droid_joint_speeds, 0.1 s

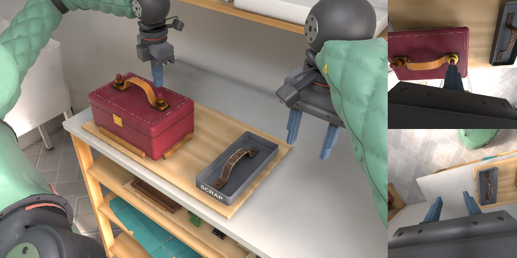R joints 123 73 -86 125 -60 113 -130, 503 -381 312, 0 0 -100, -16 99 0, 50. L joints 108 42 -80 129 114 -99 -98, 521 86 219, 0 0 -100, -12 -99 0, 0. Torso joints 476. Camera 61 -595 708, 51 59 -63, 75 -66 -1

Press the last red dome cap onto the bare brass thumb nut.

[0.00, 0.00, 0.00, 0.00, 0.00, 0.00, 0.00, 0.54, 0.20, -0.04, 0.10, -0.01, 0.28, -0.07, 0.10, 0.64, 0.000]
